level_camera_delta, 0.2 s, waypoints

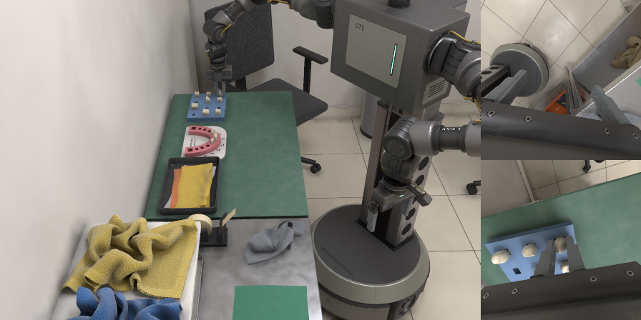R -137 1054 1788, 1 100 0, 100 -1 -4, 18. L 361 947 894, 0 100 1, -89 0 -45, 108. Base. Camera 1096, -3 63 78, 100 5 0

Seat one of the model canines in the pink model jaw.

R500494500500500500482 L500500500 B500500500
